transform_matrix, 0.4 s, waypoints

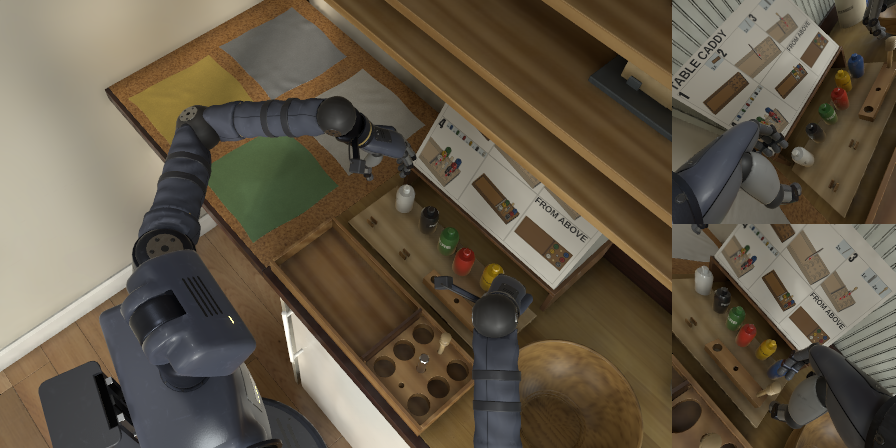R 600 -61 150, -1 0 -100, 87 50 -1, 39, tips 15 20 124, 24 73 125, 6 74 125, -10 41 66, -22 40 59. L 558 288 182, 0 0 -100, -97 26 0, 55, tips 15 -12 124, 21 -81 125, 4 -81 125, -13 -82 122, -27 -84 109. Base. Camera 113 -374 1332, 22 45 -87, 90 -44 0
right matrix: -0.501 0.866 -0.006 0.600 0.866 0.501 0.001 -0.061 0.004 -0.005 -1.000 0.150; gripper: 0.039; thumb: 0.015 0.020 0.124; index: 0.024 0.073 0.125; middle: 0.006 0.074 0.125; ring: -0.010 0.041 0.066; little: -0.022 0.040 0.059
left matrix: -0.258 -0.966 0.003 0.558 -0.966 0.258 -0.001 0.288 0.000 -0.003 -1.000 0.182; gripper: 0.055; thumb: 0.015 -0.012 0.124; index: 0.021 -0.081 0.125; middle: 0.004 -0.081 0.125; ring: -0.013 -0.082 0.122; little: -0.027 -0.084 0.109
base: 0.000 0.000 0.000

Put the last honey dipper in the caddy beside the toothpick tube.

right matrix: -0.498 0.867 0.002 0.611 0.867 0.498 -0.003 -0.061 -0.004 0.001 -1.000 0.145; index: 0.023 0.073 0.125; ring: -0.010 0.041 0.065; little: -0.021 0.040 0.059
left matrix: -0.258 -0.966 0.003 0.557 -0.966 0.258 -0.001 0.287 0.001 -0.003 -1.000 0.182; thumb: 0.015 -0.011 0.124; middle: 0.004 -0.082 0.125; little: -0.027 -0.083 0.109
